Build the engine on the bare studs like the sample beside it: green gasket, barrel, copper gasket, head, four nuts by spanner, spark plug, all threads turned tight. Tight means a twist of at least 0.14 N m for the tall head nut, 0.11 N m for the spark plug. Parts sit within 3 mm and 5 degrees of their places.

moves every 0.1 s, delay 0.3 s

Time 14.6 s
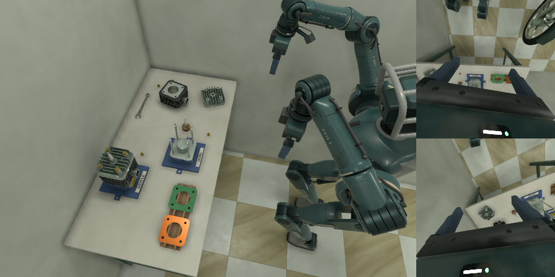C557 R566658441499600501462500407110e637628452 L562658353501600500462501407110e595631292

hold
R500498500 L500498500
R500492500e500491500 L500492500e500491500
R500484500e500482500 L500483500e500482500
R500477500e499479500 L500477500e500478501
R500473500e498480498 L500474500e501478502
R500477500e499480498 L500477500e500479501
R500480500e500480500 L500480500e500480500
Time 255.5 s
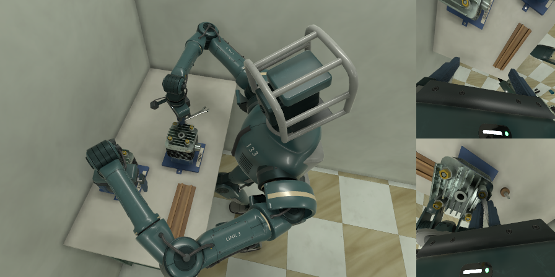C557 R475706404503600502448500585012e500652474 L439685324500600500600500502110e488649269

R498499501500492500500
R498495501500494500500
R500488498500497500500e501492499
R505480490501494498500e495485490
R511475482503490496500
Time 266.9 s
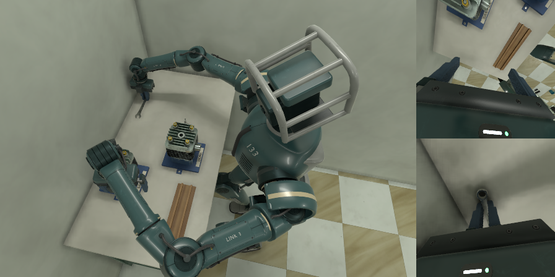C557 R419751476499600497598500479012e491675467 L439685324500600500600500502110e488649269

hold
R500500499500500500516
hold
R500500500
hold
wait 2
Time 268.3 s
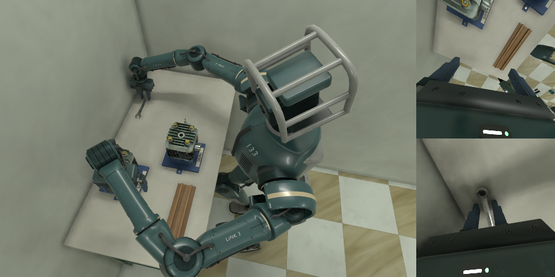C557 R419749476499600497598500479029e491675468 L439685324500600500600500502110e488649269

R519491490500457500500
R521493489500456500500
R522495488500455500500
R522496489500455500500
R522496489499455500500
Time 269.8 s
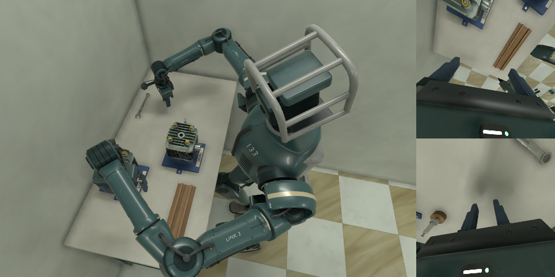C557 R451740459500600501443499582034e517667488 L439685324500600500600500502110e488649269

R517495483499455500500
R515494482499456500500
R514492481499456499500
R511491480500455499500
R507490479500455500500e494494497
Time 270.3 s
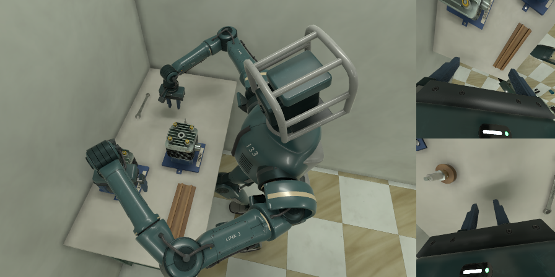C557 R462737450499600501400499509034e523667491 L439685324500600500600500502110e488649269

R505488479499455499500
R501487479499455499500
R498487479499456499500
R496488481499459499500
R495489484500464500500
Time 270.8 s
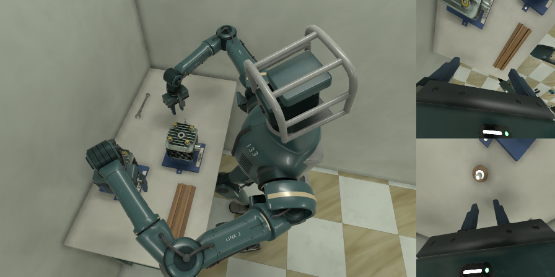C557 R466731439500600500428500430034e522665490 L439685324500600500600500502110e488650269

R497493491500478500500
hold
R500500500
hold
R502500499e501495500
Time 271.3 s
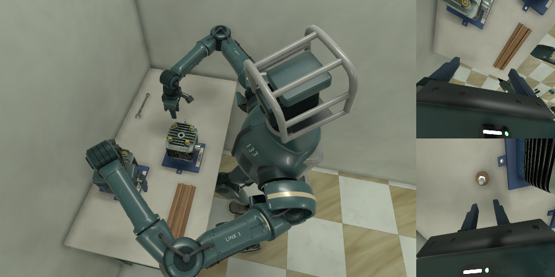C557 R465726431500600500481500402034e515663487 L439685324500600500600500502110e488650269

R510501498e505496502
R519502496500501500500e509503505
R524508495500502500500e510504505
R523516495e509506505
R513523497500501500500e503507502
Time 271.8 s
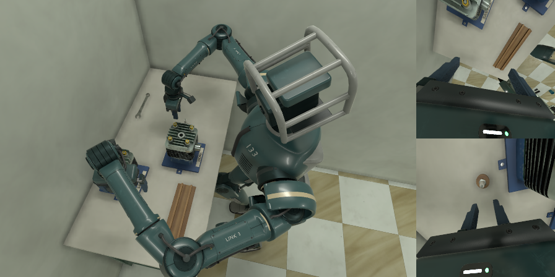C557 R468726430500600500480500402034e516662487 L439685324500600500600500502110e488650269

R504526499
R500525500
R500521500
R500517500
R500514500
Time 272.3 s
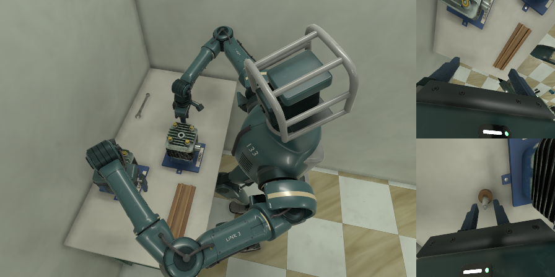C557 R476737428500600500478500402034e518665489 L439685324500600500600500502110e488649269

R500507500
hold
hold
hold
hold
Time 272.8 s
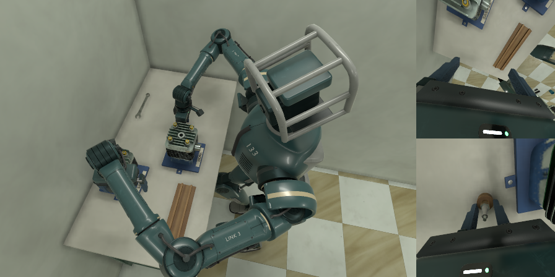C557 R476744428500600500478500402034e517668488 L439685324500600500600500502110e488649269

R500501500
R500501500500500500476
hold
hold
hold
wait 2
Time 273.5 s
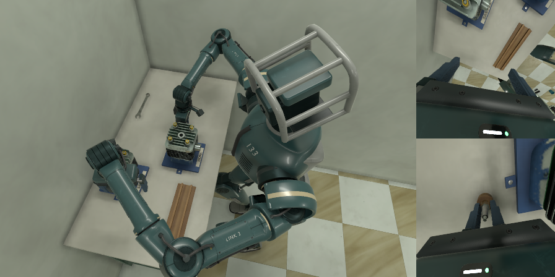C557 R476744428500600500478500402018e517668488 L439685324500600500600500502110e488649269

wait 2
R500489500
R500475499500498500500
R500460494500489500500
R500448489500478500500
R500441484500473500500e492479494
R500439480500471500500e487475490
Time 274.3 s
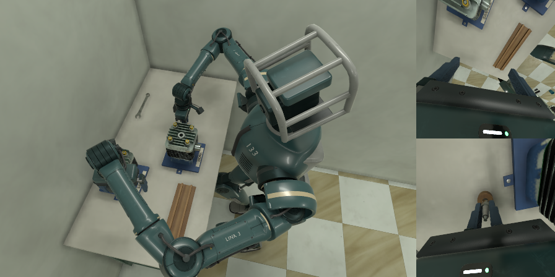C557 R476739428500600500479500402017e518667488 L439685324500600500600500502110e488649269

R500440476500470499500
R500443473500471499500
R500451465500472500500
R500463457499473500500
R499485456500476499500e470480469
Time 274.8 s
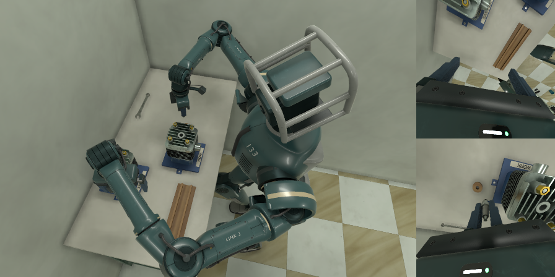C557 R476707419500600500529500404017e513656484 L439685324500600500600500502110e488650269

R499503459500480500500
R499512466499484500500
R500514476499487500500
R500509488499493500500
R500503496
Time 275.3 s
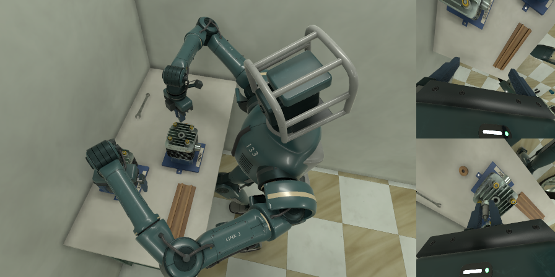C557 R476693397500600501570500429017e497644469 L439685324500600500600500502110e488649269

hold
hold
R499508500
R499515500
R500513501
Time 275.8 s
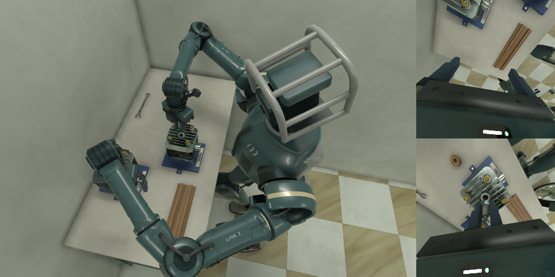C557 R476697390500600499578499438017e493646464 L439685324500600500600500502110e488649269

R500508501
R500503500
hold
hold
R500500500
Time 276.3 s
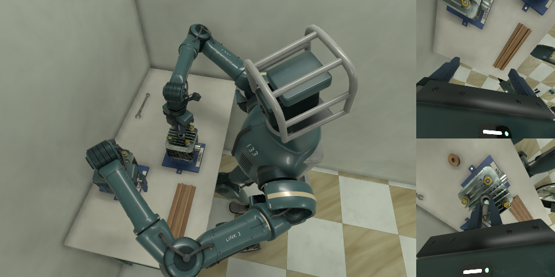C557 R476702390500600499578499437017e492648464 L439685324500600500600500502110e488649269

hold
R500501500
R500502500
R500503500
R500505500
R500506500
R500505500
R500505500
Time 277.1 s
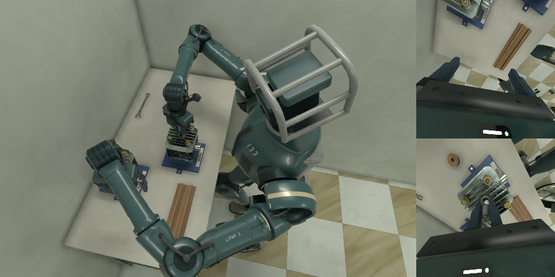C557 R476703390500600499578499437017e492649464 L439685324500600500600500502110e488649269

R500506500
R500505500e500498499
R500500500e500500500
hold
hold
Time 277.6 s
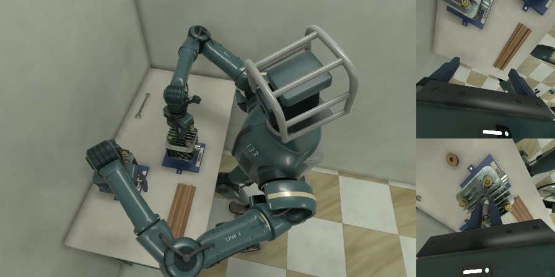C557 R476705390500600499578499437017e492650464 L439685324500600500600500502110e488649269

hold
hold
hold
R500500500501524500500
R500500500501548500500
R500500500500556500500e503491500
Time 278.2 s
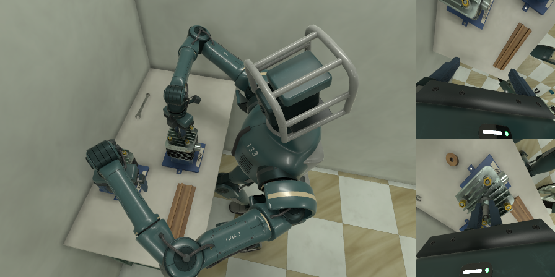C557 R476705390500600499578499437017e492650464 L439685324500600500600500502110e488649269

R500500500500557500500
R500500500501557500500
R500500500501557500500e503490499
R500500500501558501500
R500500500501558501500
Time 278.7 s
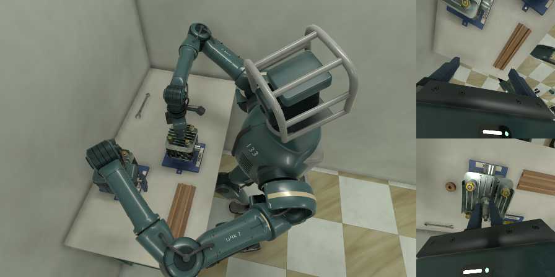C557 R476705390501600499510499400017e492647464 L439685324500600500600500502110e488649269

R500500499501557500500e502490498
R500500499500556500500
R500500499500557501500
R500500499501558500500e503489498
R500500499500557500500
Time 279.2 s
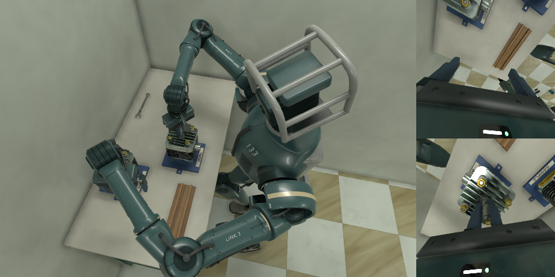C557 R476705390500600500416500446017e494642463 L439685324500600500600500502110e488649269

R500500499500557501500e504488497
R500500499500557501500
R500500499500557500500
R500500499500557500500e505487495
R500500499501557501500
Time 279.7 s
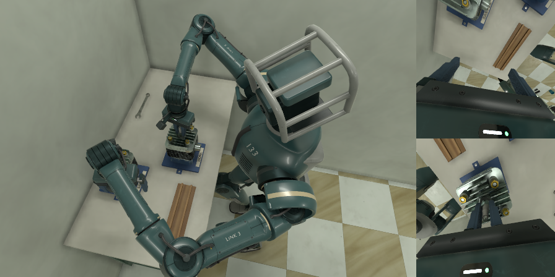C557 R476705390500600500413500550017e496636462 L439685324500600500600500502110e488649269

R500500499501557500500
R500500499500557500500e505487494
R500500499500557501500
R500500499500557500500
R500500499500557500500e507484491
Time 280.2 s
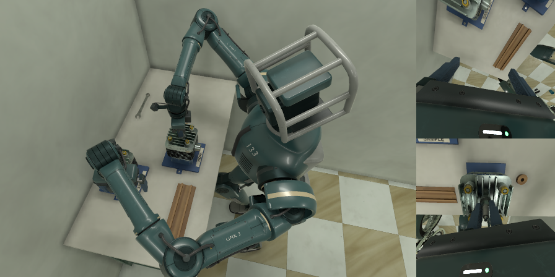C557 R476705390500600500505500600017e498630460 L439685324500600500600500502110e488650269

R500500499500554500500
R500500499500533500500
R500499499500511500500
hold
hold
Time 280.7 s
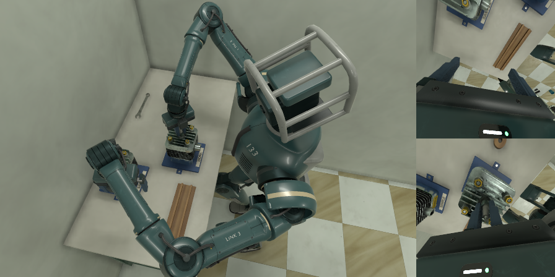C557 R476705391500600500590500543017e502622456 L439685324500600500600500502110e488650269

R500500499500500500510
hold
hold
hold
R500500500500486500500
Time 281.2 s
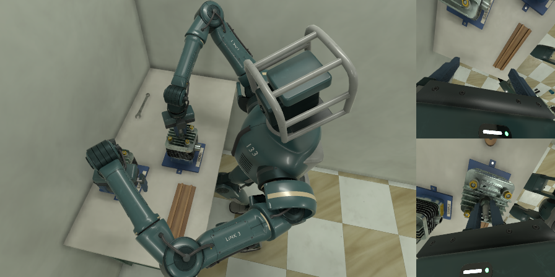C557 R476705390500600500594500533025e502621455 L439685324500600500600500502110e488650269

R500500500500463500500
R500500501500448500500
R500500501500444500500e495513508
R500500500500443500500
R500500499500443500500
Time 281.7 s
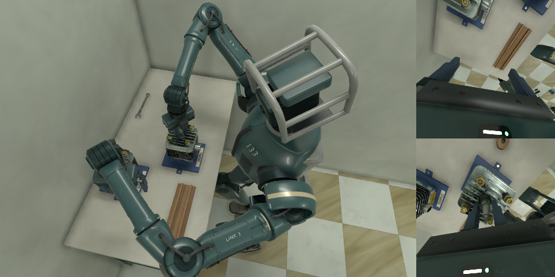C557 R476705390500600500576500565027e501624456 L439685324500600500600500502110e488650269

R500500500500443500500e495513506
R500500500500444500500
R500500500500443499500
R500500501500443499500e496511505
R500500500499443500500
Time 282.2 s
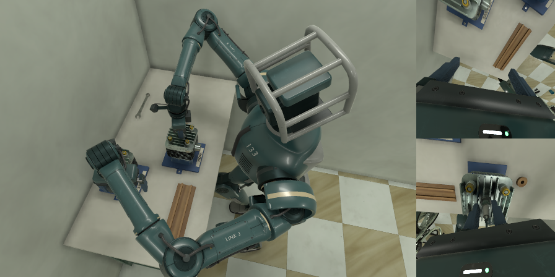C557 R476705390499600500477500597027e498631460 L439685324500600500600500502110e488650269

R500500500499443500500e497509503
R500500500500443500500
R500500500500443500500
R500501500500443500500e497510502
R500500500500443500500
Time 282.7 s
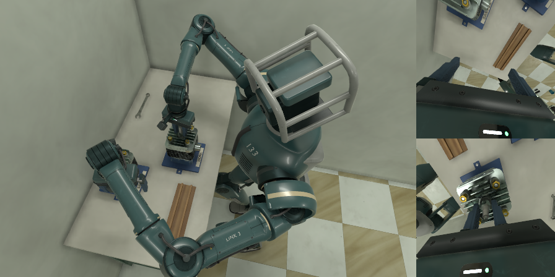C557 R476705390500600499403500525027e495638463 L439685324500600500600500502110e488649269

R500500500500444500500
R500500500500443500500e497508501
R500500500500443499500
R500500500500443499500e498506501
R500500500500443500500
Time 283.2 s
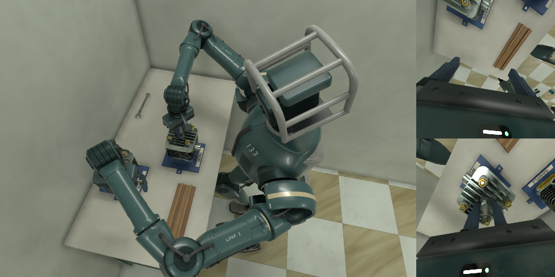C557 R476705390500600499433499426027e493644464 L439685324500600500600500502110e488650269

R500500500500443500500
R500501500500444500500e498507501
R500500501500444500500
R500500500500456500483
R500500500500479500500
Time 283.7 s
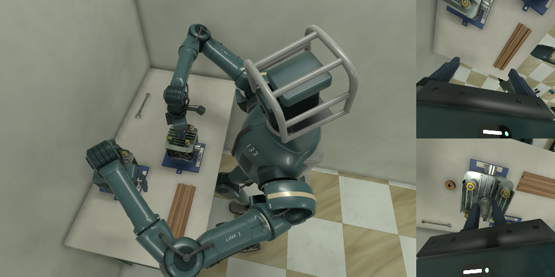C557 R476705390500600500535500406027e492648464 L439685324500600500600500502110e488650269

hold
hold
R500500500500513500500
R500500500500536500493e502493500
R500500500500552500500
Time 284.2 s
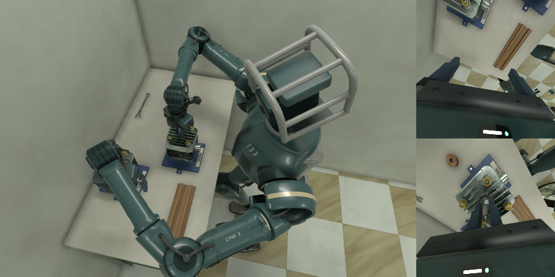C557 R476705390500600500576500436017e491650464 L439685324500600500600500502110e488650269

R500500500500556500500
R500500500500557500500e502492498
R500500500501557500500
R500500500501556500500e502490497
R500500500500557500500
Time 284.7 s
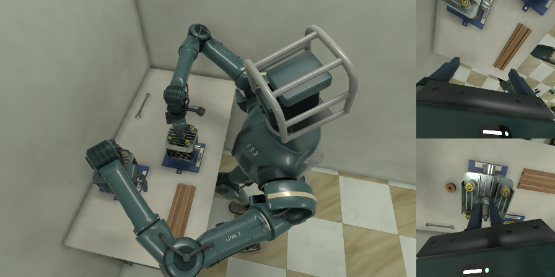C557 R476705390500600500507499400017e492648464 L439685324500600500600500502110e488649269

R500500500500558500500
R500500499501557500500e503488498
R500500499501556500500
R500500499500557500500
R500500499500557500500
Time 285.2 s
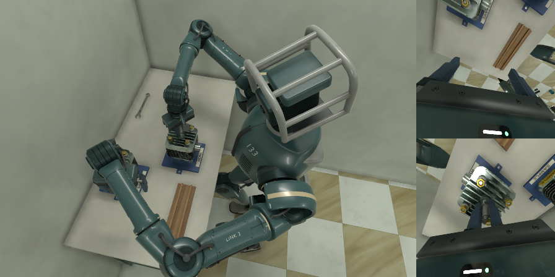C557 R476705390500600499415500447017e493643464 L439685324500600500600500502110e488650269

R500500499500557500500e504488497
R500500499500557500500
R500499499500557500500
R500499499500557500500e505488497
R500499499501557500500
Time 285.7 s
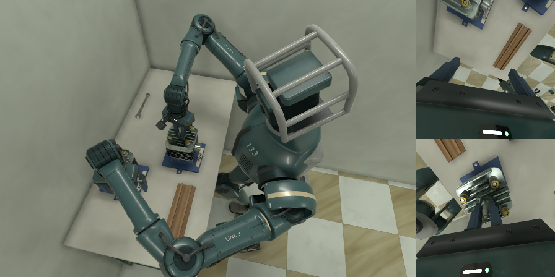C557 R476705390500600499414501551017e495638463 L439685324500600500600500502110e488649269

R500499499501556500500
R500499499500557500500e505486494
R500499499500557500500
R500499499500556500500
R500499499500557500500e507485491
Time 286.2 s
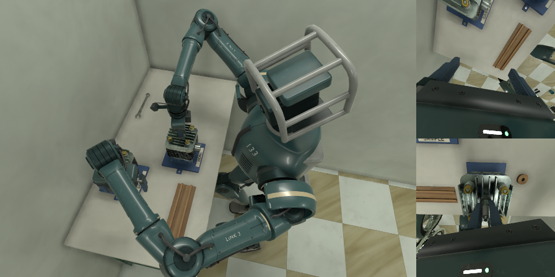C557 R476706390500600499505501600017e498632460 L439685324500600500600500502110e488649269

R500499499501557500500
R500499499500544500500
R500499499500521500500
hold
hold
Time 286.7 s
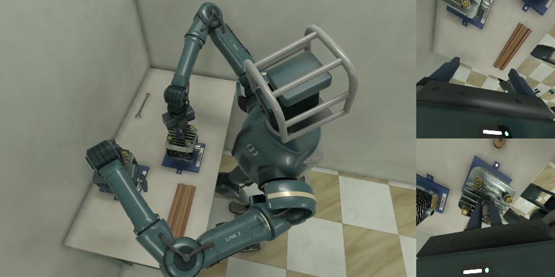C557 R476706390500600500590500544017e501623456 L439685324500600500600500502110e488650269

R500499499500499500510
hold
hold
hold
R500500500500496500500
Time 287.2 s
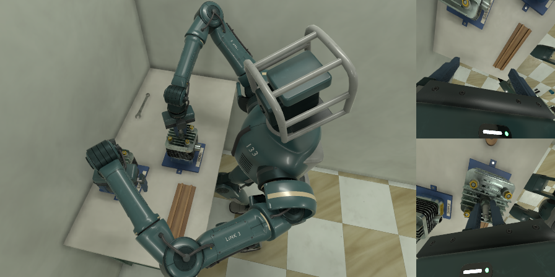C557 R476705390500600500594500535026e502622455 L439685324500600500600500502110e488650269

R500500500500476500500
R500501500500454500500
R500501501500445500500e494514508
R500500501500444500500
R500500500500443500500
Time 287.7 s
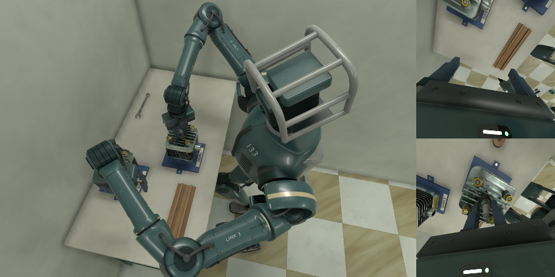C557 R476705390500600500582500558027e501623456 L439685324500600500600500502110e488650269

R500500500500443500500e495512505
R500500500500443500500
R500500500500443500500
R500501500500443500500e496511504
R500500500500443499500
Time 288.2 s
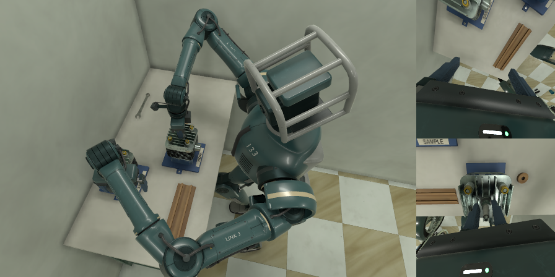C557 R476705390500600500487500599027e498631460 L439685324500600500600500502110e488650269

R500500500500443499500
R500500500499444500500e497510503
R500500500499444500500
R500500500500443500500
R500500501500443500500e497508501
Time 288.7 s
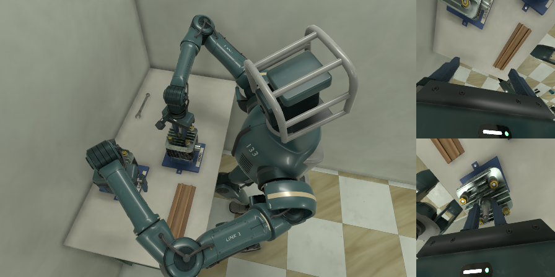C557 R476705390501600500406501534027e495638462 L439685324500600500600500502110e488650269

R500500500500444500500
R500501500500444500500
R500501500500443500500e498507501
R500500500500443500500
R500499500500442500500
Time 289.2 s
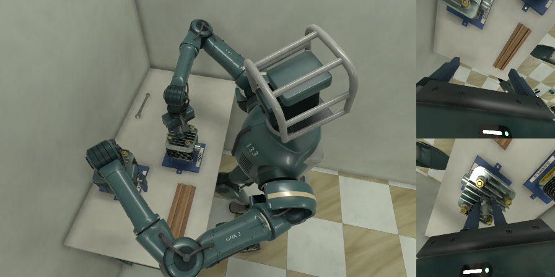C557 R476705390500600500426500433027e493643463 L439685324500600500600500502110e488649269

R500500500500443499500e497509501
R500500500500444499500
R500500500500443500500e498506500
R500500501500447500483
R500500500500467500500
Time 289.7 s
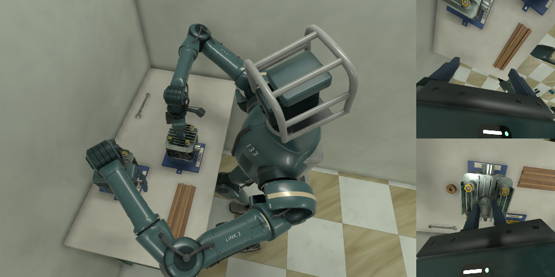C557 R476705390500600500525500403027e492648464 L439685324500600500600500502110e488649269

R500501500500489500500
hold
R500500500500504500500
R500500500500524500493
R500500500500546500500e502492499
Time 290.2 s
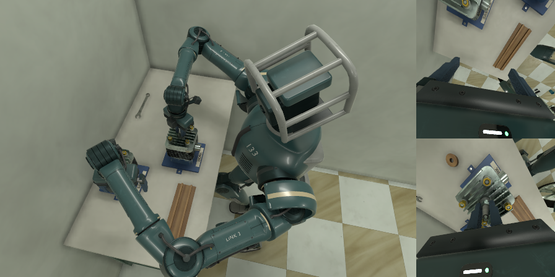C557 R476705390500600500577500436017e491651464 L439685324500600500600500502110e488649269

R500500500500555500500
R500500500500557500500
R500500500500557500500e503491498
R500500500501557500500
R500500500501557500500
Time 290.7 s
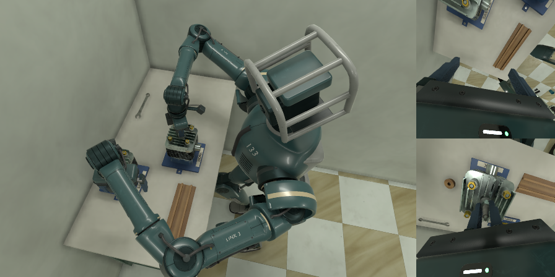C557 R476705390500600500519499402017e492648464 L439685324500600500600500502110e488649269

R500500500500557500500e503490498
R500500500500557500500
R500500500501557500500
R500500499501557500500e502490497
R500500499500557500500
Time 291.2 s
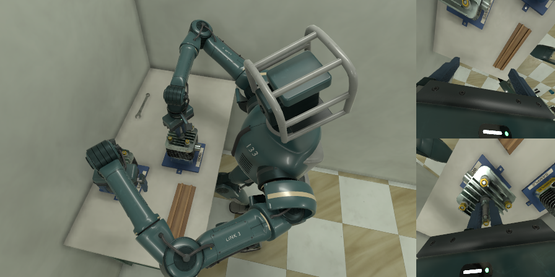C557 R476705390500600499421500438017e493644464 L439685324500600500600500502110e488650269

R500500499500556500500
R500500499501557500500e503488496
R500500499500557500500
R500500499500557500500
R500500499500557500500e504487495
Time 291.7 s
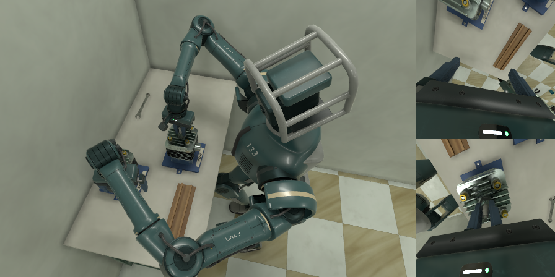C557 R476706390500600499409501541017e495639463 L439685324500600500600500502110e488650269

R500500499500557500500
R500500499500556500500
R500500499500557500500e506486494
R500500499500557500500
R500500499501556500500
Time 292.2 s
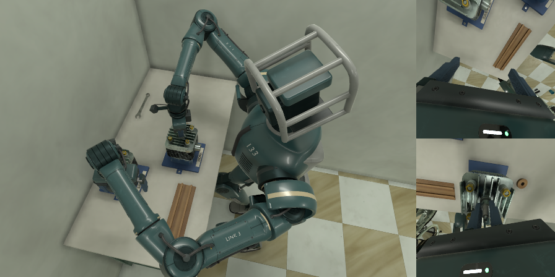C557 R476706390500600499494501600017e497632461 L439685324500600500600500502110e488649269

R500500499500557500500
R500500499500553500500e506485491
R500500499500532500500
R500500499500511500500
hold
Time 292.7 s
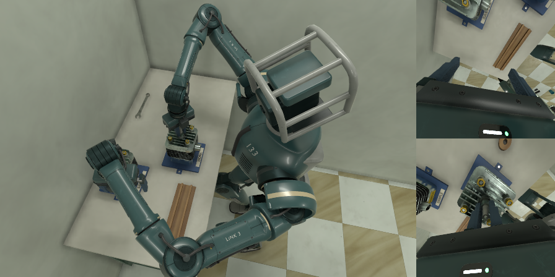C557 R476706391500600499585501552017e500625458 L439685324500600500600500502110e488649269

hold
R500500499500500500510
hold
hold
hold
